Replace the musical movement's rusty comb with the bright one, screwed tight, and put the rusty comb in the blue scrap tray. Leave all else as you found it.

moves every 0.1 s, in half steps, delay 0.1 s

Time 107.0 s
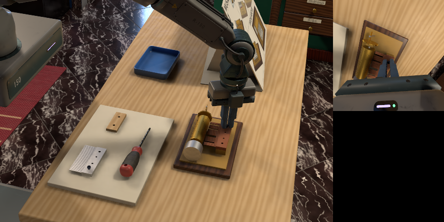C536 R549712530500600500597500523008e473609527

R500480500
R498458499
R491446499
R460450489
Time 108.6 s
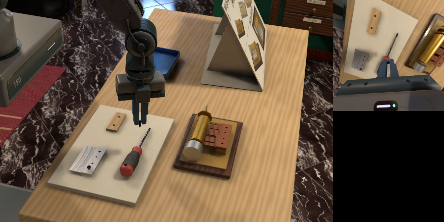C536 R490700514501600500598499522008e438571516

R407514476
R430534480
R456550487
R479554496
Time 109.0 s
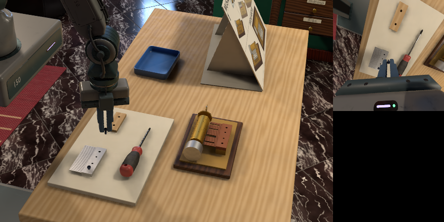C536 R470704508501600500598499522008e430567514

R493548500
R498528499
hold
hold
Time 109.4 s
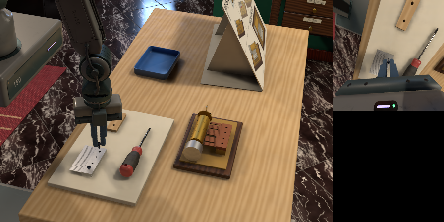C536 R468714508500600500597500522008e437573512

hold
R501512503
R501522503
R502522501
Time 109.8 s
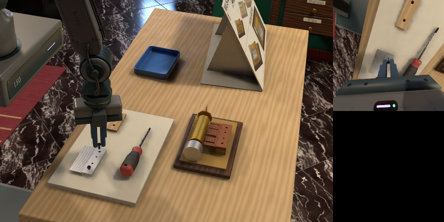C536 R468715508500600500598500522008e438574512

R500516500
hold
R500502500
hold
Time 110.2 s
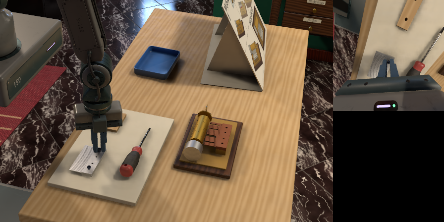C536 R468718508500600500598500522008e441576512

hold
R500500500500500500508
hold
hold
hold
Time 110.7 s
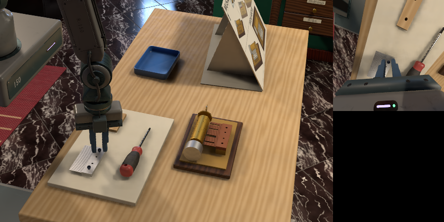C536 R468718508500600500598500522016e441576512

R500484500
R500458500
R517438503499492497510
R549432509497480489500
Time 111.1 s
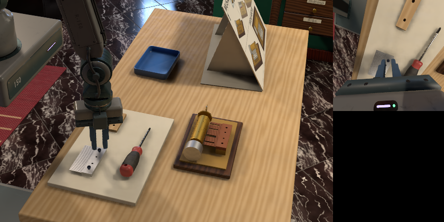C536 R468714508500600500598500522016e437573512

R581446513496470483515
R603470516491460480500
R613486518489456479514
R617490520488454478500
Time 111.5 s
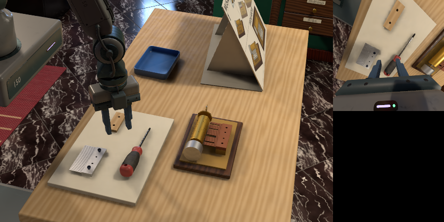C536 R483703510511599497590491542041e434568515

R616488518486456477515
R616488518483456478500
R616488518480456478514
R616488518479458477500
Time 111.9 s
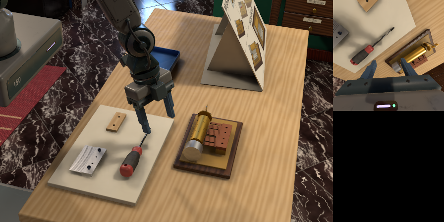C536 R508701515528596493569485571070e443572520

R614486517476458478515
R614486517475458480500
R607498517474462481510
R595516514476468483500
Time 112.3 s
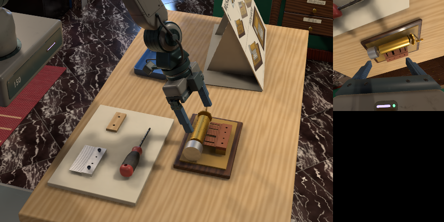C536 R533698519545589489541490591099e454576531

R573528512481476488500
R542538505488488493500
R513536494
R504518498
